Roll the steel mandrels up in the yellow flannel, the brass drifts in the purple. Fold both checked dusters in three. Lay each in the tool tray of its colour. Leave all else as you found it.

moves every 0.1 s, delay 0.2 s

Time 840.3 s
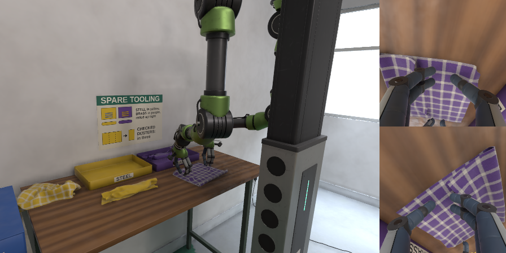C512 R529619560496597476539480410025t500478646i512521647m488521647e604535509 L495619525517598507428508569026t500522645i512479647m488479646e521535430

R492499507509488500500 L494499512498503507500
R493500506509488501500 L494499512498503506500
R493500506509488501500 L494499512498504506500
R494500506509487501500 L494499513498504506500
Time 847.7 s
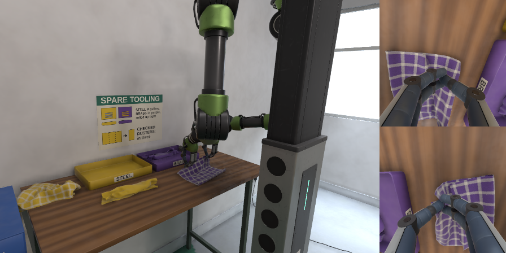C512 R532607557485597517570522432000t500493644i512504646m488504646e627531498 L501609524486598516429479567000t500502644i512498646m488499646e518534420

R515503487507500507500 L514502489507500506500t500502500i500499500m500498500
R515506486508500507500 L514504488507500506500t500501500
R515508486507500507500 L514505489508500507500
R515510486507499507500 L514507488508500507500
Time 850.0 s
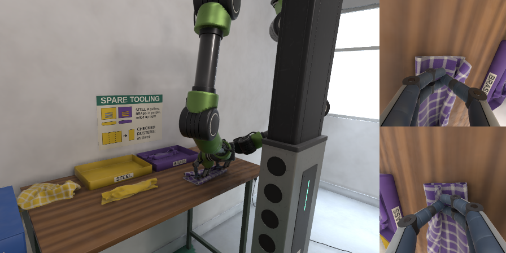C512 R545618546469588535564547439000t500494644i512504646m488504646e642526504 L514618513469588535434454559000t500505644i512497646m488497645e509533417

R499498500 L499497501498500499500
R499496501 L498494503497500497500t500505501i500495501m500494501
R498494502 L497489505494500495500t500514501i500487501m500486501
R497492502 L496486507492500493500t500518501i500484501m500482501
R495491503499500499500 L495487509491500492500t500514501i500485501
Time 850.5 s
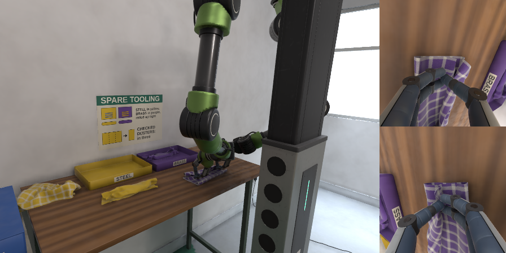C512 R545618546469588535564547439000t500494644i512504646m488504646e642526503 L514617514471590533434456560000t500507644i512495646m488494646e510533416

R495491503 L495489510490501491500i500491500
R495491503499500499500 L496493511490501490500t500502500
R494492503499500499500 L496496511490501490500m500499500
R494493504499500499500 L497498512490501490500
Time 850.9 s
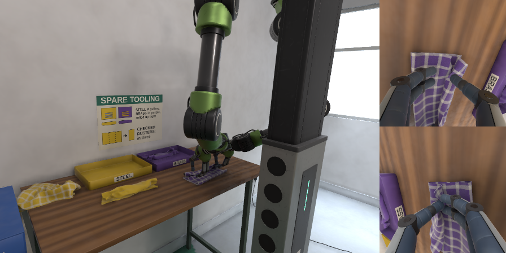C512 R543615547470589534564546438000t500494644i512504646m488504646e642526502 L512614516479595524430468565028t500523645i512479647m488478647e513533416

R494493504499500499500 L498499514490501490500m500501500
R494494505498500498500 L499499514489501490500i500501500
R493494505 L499499514489501490500t500499501
R493495505498500498500 L499500514489500490500
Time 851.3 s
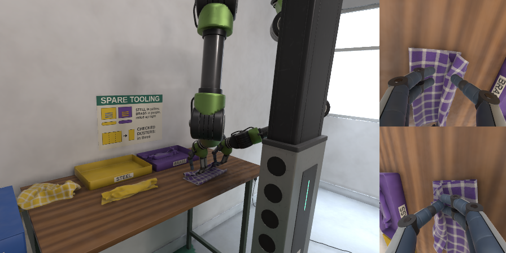C512 R541613548471590533565544438000t500494644i512504646m488504646e641526500 L512613520490599512428484568028t500523645i512478647m488478647e517534421

R493495505498500498500 L499500514489500490500t500499500
R493495505498500498500 L498500514490500490500
R492496506498500498500 L498500513490501490500
R492497506498500498500 L497501511490501491500
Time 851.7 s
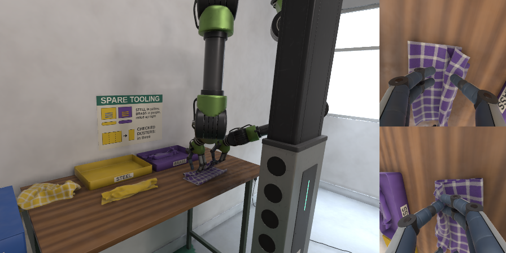C512 R539611550473591531566541437000t500494644i512504646m488504646e638527499 L512613524501600500428500569026t500522646i512479647m488479647e519535430

R491497506498500498500 L496502511491500492500
R492498506498500498500 L495504510492500492500
R492498505497500498500 L493506510493500493500
R493499505 L494513507494500494500
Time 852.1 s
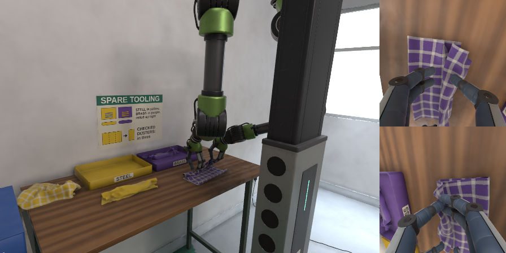C512 R537611552475592529567538436000t500494644i512504646m488504646e635528498 L511614528510599489429515569026t500522645i512479647m488479647e519535439

R494499504498500498500 L495518505
R496500503 L497519502498500498500
R497500502 L498515500
L499509500
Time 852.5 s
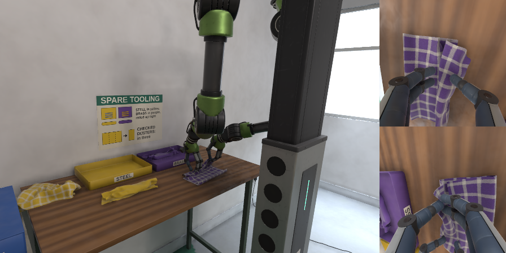C512 R534610554477594526567535435000t500494644i512504646m488504646e632529498 L509619530516597482430524567026t500522645i512479647m488479647e519535446

R499499500
hold
hold
R498499502499500500500 L498501501t500502501
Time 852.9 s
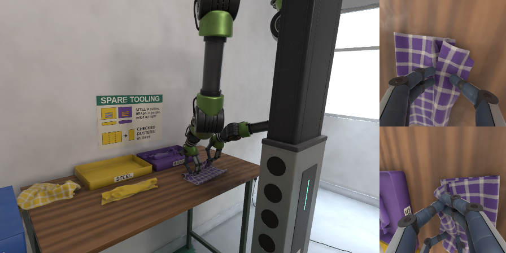C512 R534611554477594526568534435000t500494644i512504646m488504646e632530498 L509621531517597483430524567025t500521645i512479647m488479647e518535447

R495500504 L496501503
R491500508499500499500 L491501507t500503501
R487500510 L488500510
R485500512499500499500 L485500512t500504501
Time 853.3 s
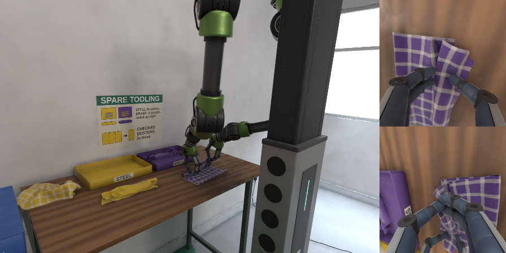C512 R533610555477594525568534434000t500494644i512504646m488504646e630530498 L508621531517597483430524568024t500520645i512479647m488479647e518535448

R484499513499500499500 L485501512501500501500
R486500512499500499500 L486501511502500502500t500504501
R487499511499500499500 L488501509504500504500
R491500508499500499500 L491501507504500504500t500505502
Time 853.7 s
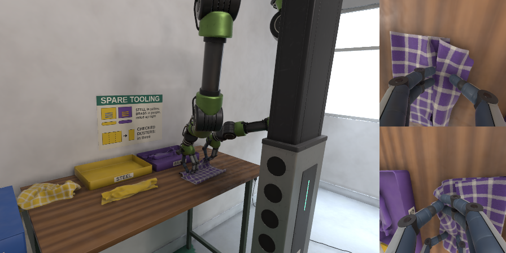C512 R529611559478595524568532434000t500494644i512504646m488504646e624532500 L504621535516597483430524568025t500521645i512479647m488479647e517534452

R493499505 L494501504
R496499502 L497501502502500502500
hold
hold
